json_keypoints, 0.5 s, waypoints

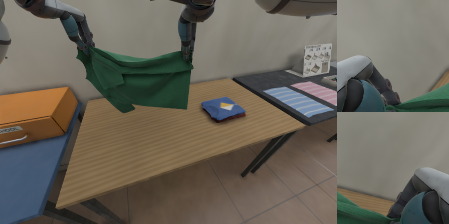R 718 16 1216, 25 0 -97, 97 1 25, 0, tips 19 47 153, 28 63 155, 5 62 154. L 718 399 1220, 25 1 -97, -97 -5 -25, 0, tips 19 -47 153, 33 -63 155, 5 -62 154. Base. Head 8 40. Camera 238 14 1337, 76 10 -64, 14 -99 0
{"right": {"points": [687.1, 16.5, 1332.1, 707.9, 16.1, 1213.5, 727.3, 16.3, 1218.6], "thumb": [19.1, 46.7, 152.8], "index": [27.8, 63.4, 154.9], "middle": [5.4, 62.2, 154.0]}, "left": {"points": [687.5, 398.9, 1336.1, 708.2, 399.0, 1217.4, 727.5, 400.0, 1222.5], "thumb": [19.4, -46.5, 152.7], "index": [32.6, -63.0, 154.8], "middle": [4.9, -62.3, 154.1]}, "base": [0.0, 0.0, 0.000], "head": [0.138, 0.700]}

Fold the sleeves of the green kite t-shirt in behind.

{"right": {"points": [687.0, 14.0, 1332.4, 707.8, 14.0, 1213.8, 727.2, 14.1, 1218.9], "thumb": [24.5, 76.2, 140.7], "index": [28.7, 43.3, 145.7], "middle": [6.6, 52.5, 149.1]}, "left": {"points": [687.2, 396.6, 1337.0, 708.0, 396.9, 1218.4, 727.3, 398.0, 1223.4], "thumb": [24.7, -75.1, 141.3], "index": [28.3, -43.3, 145.6], "middle": [6.6, -53.3, 149.4]}, "base": [11.8, -38.3, 0.048]}
